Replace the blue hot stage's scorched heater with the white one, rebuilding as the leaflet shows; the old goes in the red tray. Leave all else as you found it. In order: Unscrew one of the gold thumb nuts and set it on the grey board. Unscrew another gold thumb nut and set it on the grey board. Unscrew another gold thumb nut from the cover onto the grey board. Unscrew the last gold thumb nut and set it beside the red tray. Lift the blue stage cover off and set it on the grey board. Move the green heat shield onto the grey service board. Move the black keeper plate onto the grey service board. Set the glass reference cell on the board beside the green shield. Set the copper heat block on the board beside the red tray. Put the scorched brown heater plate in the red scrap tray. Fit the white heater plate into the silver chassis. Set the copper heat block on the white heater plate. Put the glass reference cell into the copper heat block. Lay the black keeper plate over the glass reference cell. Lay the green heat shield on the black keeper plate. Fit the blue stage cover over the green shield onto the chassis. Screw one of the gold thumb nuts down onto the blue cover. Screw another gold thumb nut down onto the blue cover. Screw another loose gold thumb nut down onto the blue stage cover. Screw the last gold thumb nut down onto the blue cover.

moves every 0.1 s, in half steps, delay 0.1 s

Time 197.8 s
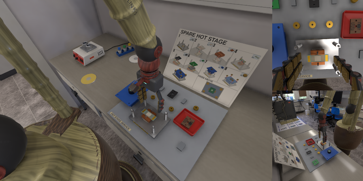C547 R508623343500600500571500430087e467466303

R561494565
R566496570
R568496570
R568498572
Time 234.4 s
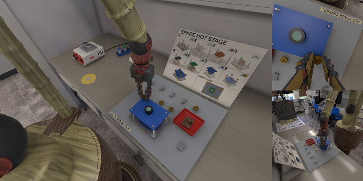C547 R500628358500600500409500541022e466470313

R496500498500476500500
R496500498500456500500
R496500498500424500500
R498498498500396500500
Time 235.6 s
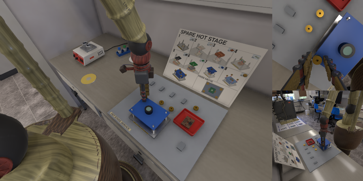C547 R500628358500600500501500400031e466470313

R498498500500380500500
R498496500500382500500
R498496498500382500500
R498496498500382500500
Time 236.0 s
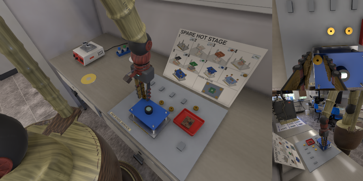C547 R500628358500600500578500438031e466470313

R498498500500382500500
R498496500500382500500
R498496500500382500500
R498496500500382500500
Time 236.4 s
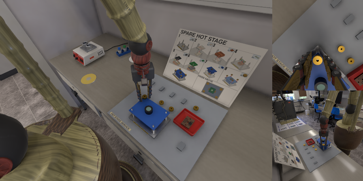C547 R500628358500600500598500522031e466470314

R498498500500380500500
R498496500500380500500
R496496498500382500500
R496496498502390500500
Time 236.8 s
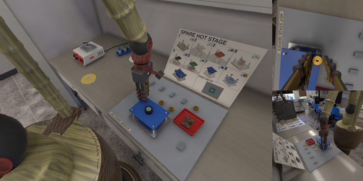C547 R500628358500600500544500590031e466470314

R496496498502430500500
hold
R498498500
hold
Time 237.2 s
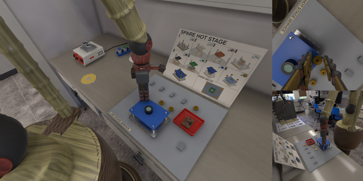C547 R500628358500600500503500600031e466470313

hold
R498496498
R498496498500500498489
R498496498500502498500
R498496500500508500500
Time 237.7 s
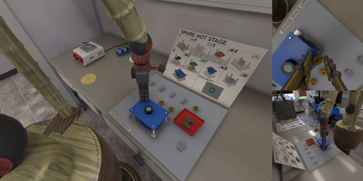C547 R500628358500600500504500600031e466470313

R498496500500512500500
R498498498500518500500
R498498498500526500500
R498496498500550500500
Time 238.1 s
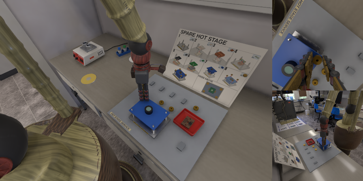C547 R500628358500600500513500599023e466470313

R498496498500586500500
R498496498500610500500
R498496498500618500500
R498496498500618500500
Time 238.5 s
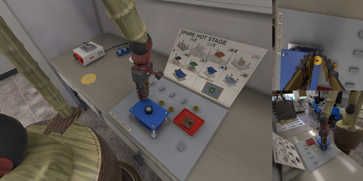C547 R500628358500600500565500576023e466470313

R496496498500618500500
R496496498500620500500
R496498498500620500500
R496496498500618500500
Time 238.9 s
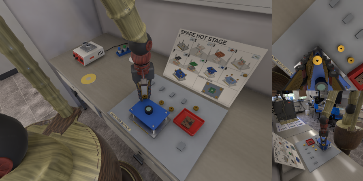C547 R501628358500600500600500497023e466470313

R496496498500618500500
R496496498500618500500
R496496498500620500500
R496496498500620500500
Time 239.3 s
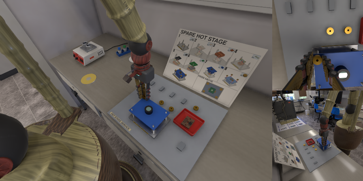C547 R500628358500600500561500421023e466470313

R496496498500618500500
R496496498500618500500
R496496498500618500500
R496496500500618500500
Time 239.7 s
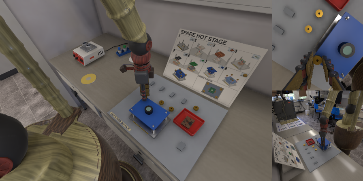C547 R500628358500600500476500403023e466470313

R496496500500620500500
R496496500500620498500
R496496500500618498500
R498496500502618500500
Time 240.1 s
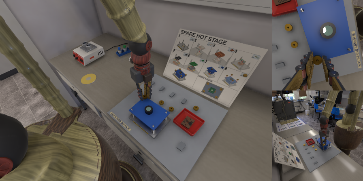C547 R500628358500600500409500458023e465470313

R498496500502618500500
R498496498500592500500
R498496498500546500500
hold
